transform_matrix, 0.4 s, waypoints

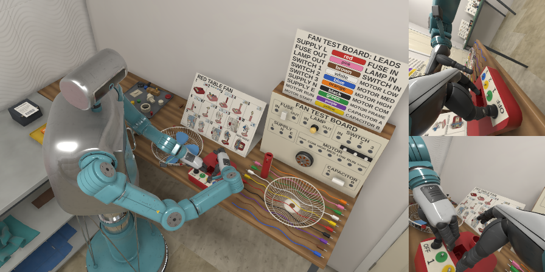R 492 12 122, -26 51 -82, 27 85 44, 96, tips 15 -12 123, 21 106 124, 4 106 125. L 430 30 70, 35 23 -91, -78 61 -15, 21, tips 12 -21 124, 15 -71 126, 6 -44 74. Base. Camera 265 -932 1281, 13 69 -71, 99 -16 2
right matrix: -0.927 0.269 -0.263 0.492 0.104 0.855 0.509 0.012 0.361 0.444 -0.820 0.122; gripper: 0.096; thumb: 0.015 -0.012 0.123; index: 0.021 0.106 0.124; middle: 0.004 0.106 0.125
left matrix: -0.516 -0.781 0.353 0.430 -0.760 0.607 0.233 0.030 -0.396 -0.148 -0.906 0.070; gripper: 0.021; thumb: 0.012 -0.021 0.124; index: 0.015 -0.071 0.126; middle: 0.006 -0.044 0.074
base: 0.000 0.000 0.000

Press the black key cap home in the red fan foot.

right matrix: -0.926 0.269 -0.264 0.493 0.103 0.854 0.509 0.012 0.363 0.444 -0.819 0.121
left matrix: -0.514 -0.780 0.358 0.433 -0.763 0.606 0.226 0.038 -0.393 -0.156 -0.906 0.112; gripper: 0.017; thumb: 0.022 -0.024 0.124; index: 0.015 -0.072 0.126; middle: 0.006 -0.043 0.074
